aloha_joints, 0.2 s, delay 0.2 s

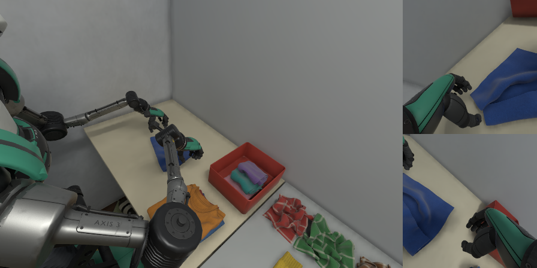R joints 63 39 -79 103 31 -67 65, 526 -77 110, 3 0 -100, 99 11 3, 31, tips 15 24 124, 21 70 126, 4 70 125, -12 70 122, -28 72 109. L joints 22 21 -15 94 16 -69 14, 559 216 66, 1 0 -100, -100 6 -1, 63, tips 15 -7 124, 21 -84 125, 4 -86 125, -12 -87 122, -27 -83 111. Torso joints 310. Base. Camera 166 -516 707, 54 55 -63, 76 -65 8
[0.376, 0.359, -0.270, 1.640, 0.281, -1.206, 0.236, 0.65, 0.015, -0.007, 0.124, 0.021, -0.084, 0.125, 0.004, -0.086, 0.125, -0.012, -0.087, 0.122, -0.027, -0.083, 0.111, 1.107, 0.677, -1.384, 1.795, 0.540, -1.171, 1.127, 0.32, 0.015, 0.024, 0.124, 0.021, 0.070, 0.126, 0.004, 0.070, 0.125, -0.012, 0.070, 0.122, -0.028, 0.072, 0.109, 0.310, 0.000, 0.000, 0.000]

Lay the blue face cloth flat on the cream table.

[0.379, 0.357, -0.272, 1.611, 0.283, -1.189, 0.231, 0.57, 0.015, -0.011, 0.124, 0.021, -0.081, 0.125, 0.004, -0.082, 0.125, -0.013, -0.083, 0.122, -0.027, -0.087, 0.109, 1.106, 0.647, -1.403, 1.769, 0.531, -1.160, 1.133, 0.32, 0.015, 0.024, 0.124, 0.021, 0.070, 0.125, 0.004, 0.069, 0.125, -0.012, 0.070, 0.122, -0.028, 0.073, 0.109, 0.311, 0.000, 0.000, 0.000]
